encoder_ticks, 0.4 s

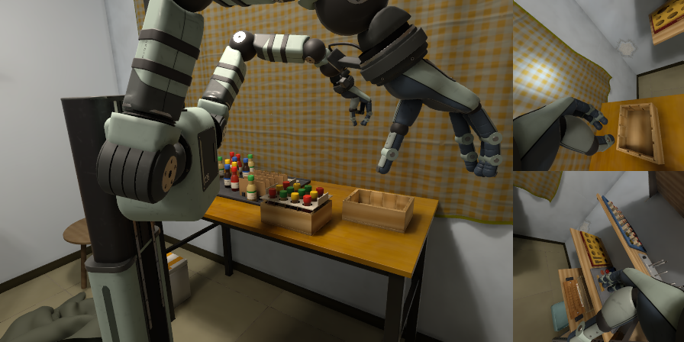R joints 166 -15 -45 110 -47 -25 0, 470 -307 379, 0 0 -100, 100 0 0, 81, tips 13 -10 103, 18 89 104, 3 90 105, -11 90 102. L joints 164 29 16 97 44 -21 -20, 539 339 354, -1 0 -100, -95 -30 1, 17, tips 13 -24 105, 20 -53 106, 5 -54 105, -9 -34 55. Torso joints 676. Base. Camera 310 -656 472, -11 96 -27, 99 10 -4
3938,1880,1534,3303,1513,1765,2049,81,13,-10,103,18,89,104,3,90,105,-11,90,102,3908,2379,2232,3153,2550,1806,1819,17,13,-24,105,20,-53,106,5,-54,105,-9,-34,55,676,0,0,2048

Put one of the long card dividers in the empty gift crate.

3938,1880,1534,3303,1513,1764,2049,81,13,-10,103,18,89,104,3,90,105,-11,90,102,3909,2477,2140,3135,2551,1875,1764,13,13,-26,105,20,-52,105,5,-52,105,-8,-34,55,676,0,0,2048
